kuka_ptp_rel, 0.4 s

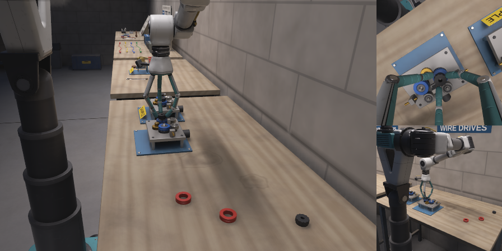R joints 89 4 -115 94 -93 65 -121, 369 122 916, 0 0 -100, 84 54 0, 31, tips 0 -21 199, 19 11 199, -19 10 199. Torso joints 487. Base. Camera 308 -872 1281, 15 91 -38, 99 -15 2

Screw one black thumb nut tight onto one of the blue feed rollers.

PTP_REL {A1 -0.33, A2 0.03, A3 -0.14, A4 -0.21, A5 -0.20, A6 -0.21, A7 -15.08}
GRIP(33.5)
SET_thumb({thumb_x 0.0, thumb_y -2.1, thumb_z -0.2})
SET_index({index_x 1.0, index_y 0.0, index_z 0.2})
